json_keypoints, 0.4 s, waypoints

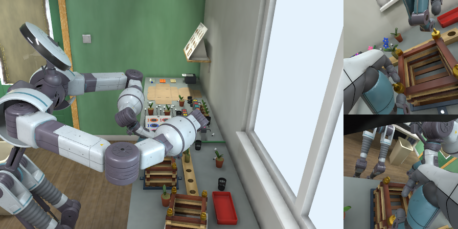R 673 -66 184, 0 2 -100, -85 53 1, 18, tips 24 31 134, 25 85 135, 9 54 93. L 566 67 115, 0 0 -100, -97 -26 0, 18, tips 24 -31 133, 25 -85 135, 8 -54 93. Base. Camera 602 -1278 976, 5 91 -42, 100 -4 3
{"right": {"points": [672.8, -69.0, 304.0, 688.8, -76.5, 183.8, 656.3, -56.3, 184.3], "thumb": [23.8, 31.1, 133.6], "index": [25.4, 85.2, 135.1], "middle": [8.8, 54.2, 92.7]}, "left": {"points": [565.3, 66.8, 235.4, 547.7, 62.0, 115.3, 584.0, 71.7, 115.5], "thumb": [24.3, -31.5, 133.0], "index": [25.3, -84.8, 135.2], "middle": [8.5, -54.0, 92.8]}, "base": [0.0, 0.0, 0.000]}

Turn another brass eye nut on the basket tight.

{"right": {"points": [693.0, -64.8, 280.8, 712.4, -65.3, 160.8, 673.6, -65.5, 160.9], "thumb": [23.8, 31.0, 133.6], "index": [26.0, 85.4, 135.2], "middle": [8.8, 54.2, 92.8]}, "left": {"points": [565.3, 67.2, 235.4, 547.5, 62.2, 115.3, 584.0, 72.0, 115.5], "thumb": [23.6, -31.0, 133.0], "index": [24.9, -85.0, 135.5], "middle": [8.5, -54.0, 92.3]}, "base": [0.0, 0.2, 0.000]}
